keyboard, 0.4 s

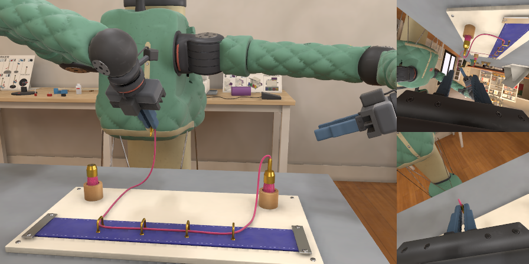R -110 165 811, 23 76 61, 94 0 -35, 7. L 234 153 657, -83 37 41, -45 -1 -89, 40. Camera 334, 0 23 97, 100 0 0

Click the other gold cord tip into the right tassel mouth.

R> a39 r3 s24 i11 e21 l7 x7
